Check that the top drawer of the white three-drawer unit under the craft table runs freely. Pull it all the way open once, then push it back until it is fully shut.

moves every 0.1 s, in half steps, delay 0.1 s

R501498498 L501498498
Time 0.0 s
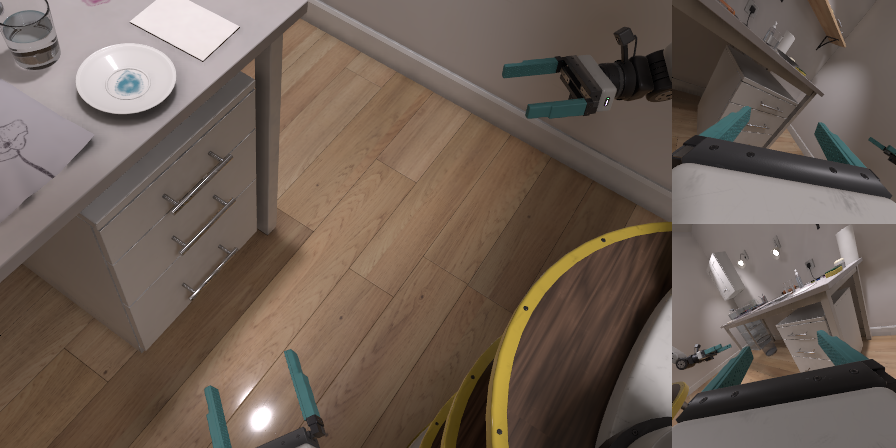C558 R597705451401507485487522597110e666621424 L492721328470507595587460530110e509642217

R491502496504500499500
R477508494510502497500
R454518490519504495500 L500500500
R430528487528506490500
R415532485534508488500
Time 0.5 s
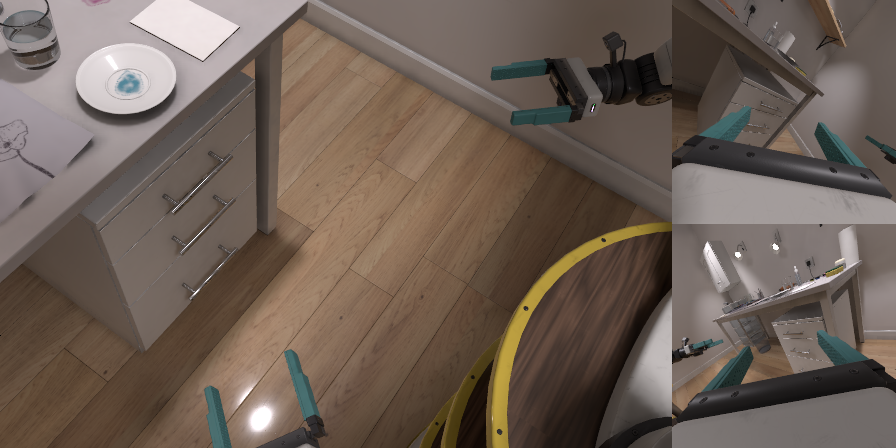C558 R590708449401511488489512599110e665619424 L492721328470507595587460530110e509641217

R410534482535506486500
R410536482537504485500
R410536482537504485494
R412534481535504484500
R412534483533502484484
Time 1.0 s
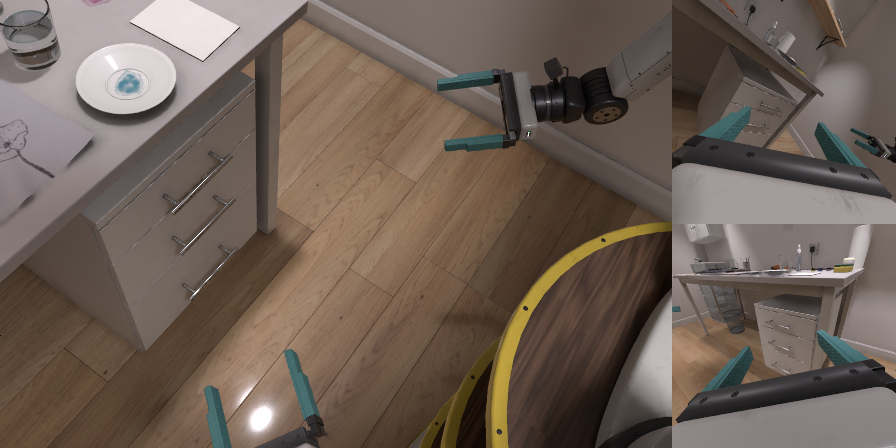C558 R565718445403526499494479598110e657618427 L492721328470507595586460530110e509641217

R414534483531502485500
R417532484531502485491
R421530485532500487500
R423528484530498487491
R425528484527498486500
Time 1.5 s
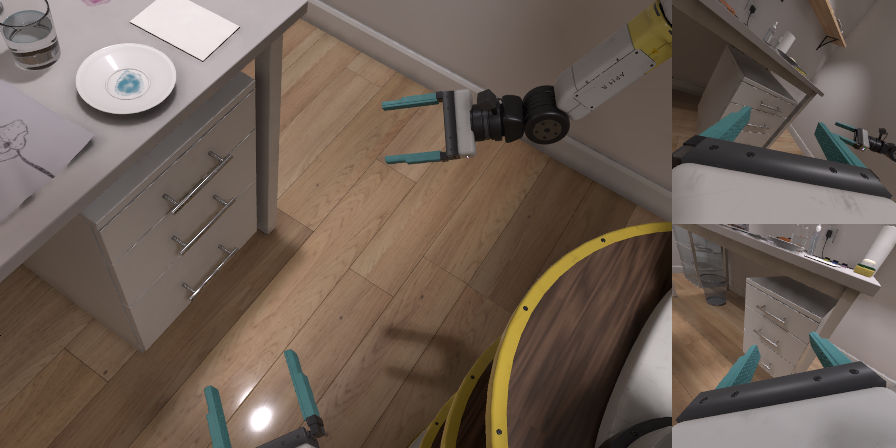C558 R541728440407537509490452587077e649625428 L492721328470507595586460530110e509641217

R423528484528498488490e435526504
R421530485528498488500
R418532484527498486489
R414532483529498486500
R408534482532498487489
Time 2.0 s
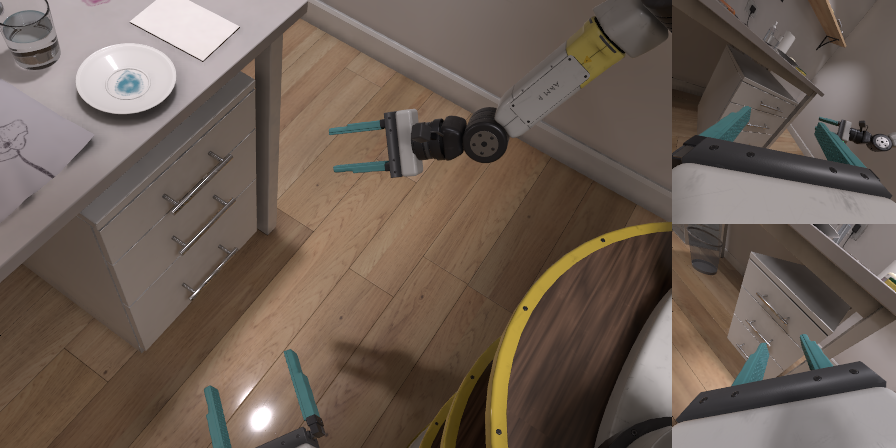C558 R519736436412544517481434572055e631632428 L492721328470507595586460530110e509641217

R404534483534496486500
R401536482533496484500
R400534483533496484500e370520453
R401534480533496484500e377524441
R406534483531496485500e384526435
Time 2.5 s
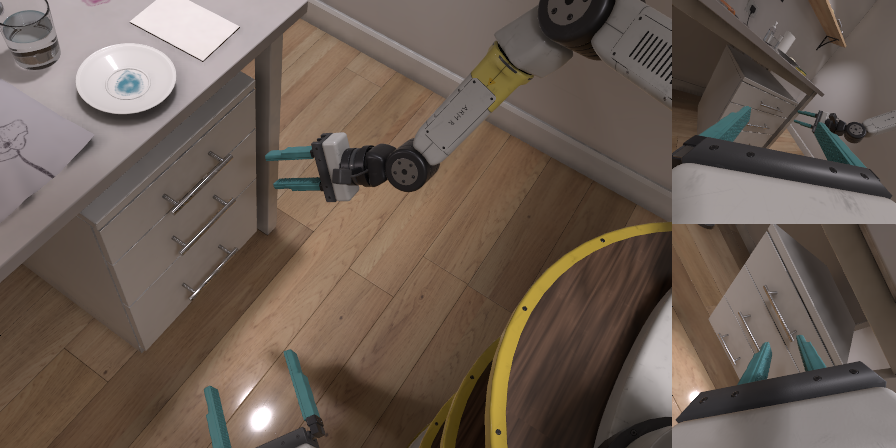C558 R492746431417549527468418548044e596637420 L492721328470507595586460530110e509641217

R410532484529494486500e397528429
R430522487521496488500e422524439
R456514492514498492500
R479504498507500496500
R494502500
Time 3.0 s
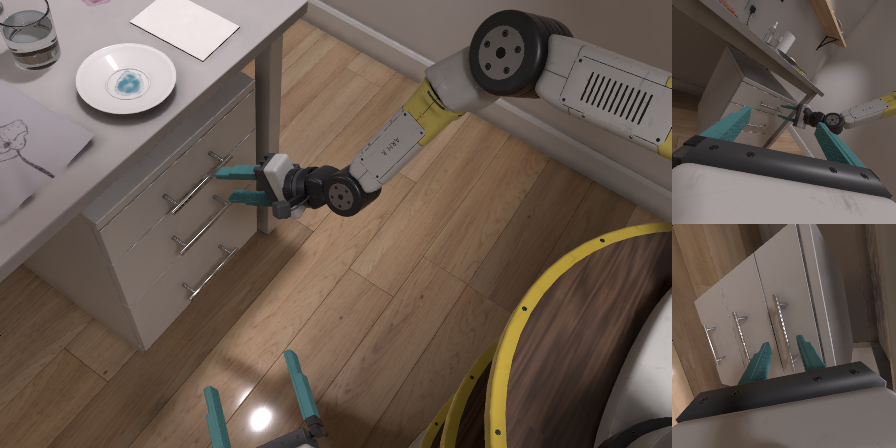C558 R473753427421551534458414529044e573643405 L492721328470507595586460530110e509641216

hold
hold
hold
R502496499
R499498502502500499490
R488508508
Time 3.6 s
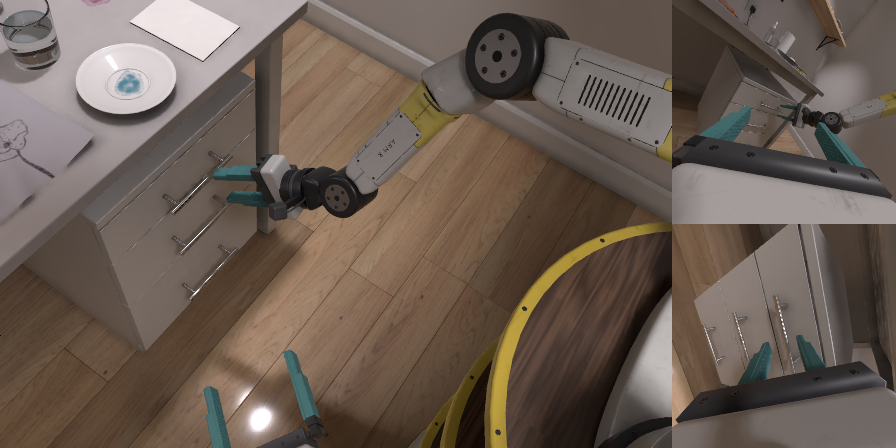C558 R473753427421551535457414529044e572643404 L492721328470507595586460530110e509641216

R473516514
R460522520
R454526521501500502500
R459524518
R469518515
